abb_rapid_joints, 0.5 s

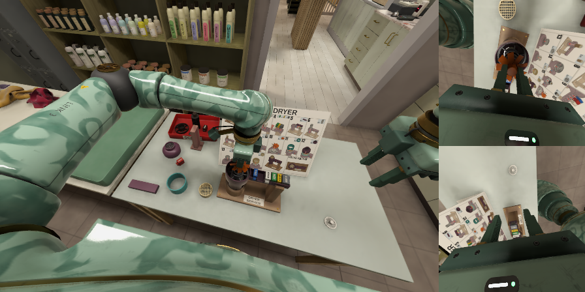R joints 103 71 -89 127 138 -117 7, 357 -303 335, -1 1 -100, -100 2 1, 48. L joints 91 14 -96 103 116 -102 31, 389 1 232, 0 0 -100, 100 -1 0, 20. Torso joints 393. Base. Head 12 52. Camera 121 15 642, 60 13 -79, 21 -98 0
T_ROB_R: MoveAbsJ [103.3,71.1,-89.4,127.0,137.8,-117.0,6.6], vmax, fine, tool0;
T_ROB_R: g_MoveTo 48.2;
T_ROB_L: MoveAbsJ [91.1,13.9,-95.7,103.4,116.4,-101.5,31.0], vmax, fine, tool0;
T_ROB_L: g_MoveTo 19.9;
Set_torso [392.6];
Set_base [0.0,0.0,0.0];
Set_head [12.0,52.1];

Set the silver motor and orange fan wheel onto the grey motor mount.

T_ROB_R: MoveAbsJ [103.2,71.1,-89.4,127.0,137.8,-117.0,6.6], vmax, fine, tool0;
T_ROB_L: MoveAbsJ [88.6,14.2,-95.1,103.4,114.2,-102.0,31.0], vmax, fine, tool0;
T_ROB_L: g_MoveTo 10.2;
Set_head [11.9,52.0];
